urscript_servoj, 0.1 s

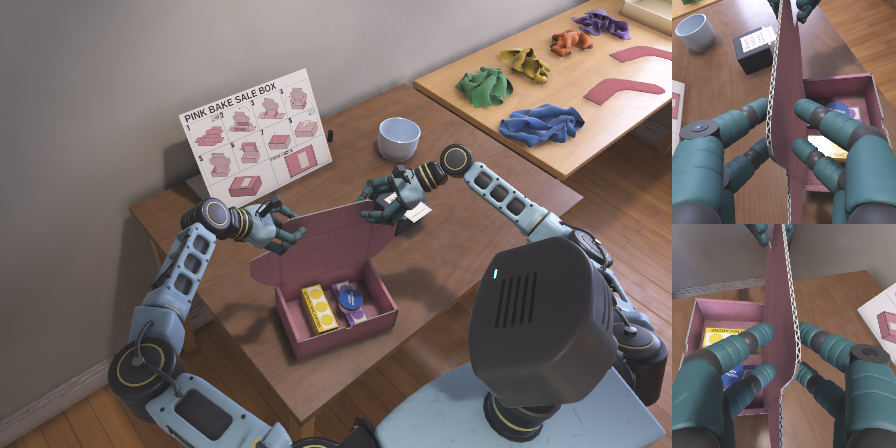R joints 65 36 -55 71 109 -67 18, 614 -93 276, 17 80 -57, 98 -6 20, 14, tips 18 -15 131, 19 15 131, -19 15 131, -19 -15 131. L joints 80 40 -80 73 127 -56 14, 611 81 278, 18 -80 -57, -97 -6 -22, 14, tips 18 15 131, 19 -15 131, -19 -15 131, -19 15 131. Torso joints 734. Base. Camera -85 322 1093, 61 -30 -73, -37 -93 7
servoj([1.1377, 0.6272, -0.9541, 1.2309, 1.8981, -1.1777, 0.3200]) # right
rq_move(223) # right
set_thumb([0.018, -0.015, 0.131]) # right
set_index([0.019, 0.015, 0.131]) # right
set_middle([-0.019, 0.015, 0.131]) # right
set_ring([-0.019, -0.015, 0.131]) # right
servoj([1.3900, 0.7052, -1.3952, 1.2681, 2.2123, -0.9721, 0.2428]) # left
rq_move(223) # left
set_thumb([0.018, 0.015, 0.131]) # left
set_index([0.019, -0.015, 0.131]) # left
set_middle([-0.019, -0.015, 0.131]) # left
set_ring([-0.019, 0.015, 0.131]) # left
set_torso([0.734])
set_base([0.000, 0.000, 0.0000])

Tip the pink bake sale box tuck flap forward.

servoj([1.0789, 0.6634, -0.9215, 1.3231, 1.8753, -1.1596, -0.0405]) # right
rq_move(222) # right
servoj([1.3425, 0.7494, -1.3584, 1.3634, 2.1592, -0.9425, -0.1077]) # left
rq_move(224) # left
set_middle([-0.019, -0.014, 0.131]) # left
set_ring([-0.019, 0.014, 0.131]) # left
